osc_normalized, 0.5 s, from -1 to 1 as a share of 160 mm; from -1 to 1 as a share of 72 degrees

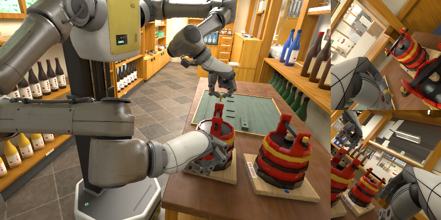R 604 -370 969, 47 47 -75, 52 53 67, 21, tips 16 32 134, 26 69 136, 7 69 136, -11 43 71. L 562 -56 1022, 9 24 -97, -99 -11 -12, 0, tips 18 -39 122, 19 -63 124, 7 -48 69, -11 -47 61. Base. Camera 642 -735 1267, -36 83 -43, 91 42 4

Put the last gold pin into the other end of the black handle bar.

[0.000, -0.002, -0.001, 0.000, 0.000, 0.000, 0.60, 0.000, 0.000, 0.000, 0.000, 0.000, 0.000, 0.000, 0.000, 0.000, 0.000, 0.000, 0.000, 0.059, -0.481, 0.188, 0.000, 0.000, 0.000, 1.00, 0.000, 0.000, 0.000, 0.000, 0.000, 0.000, 0.000, 0.000, 0.000, 0.000, 0.000, 0.000, 0.000, 0.000, 0.000]
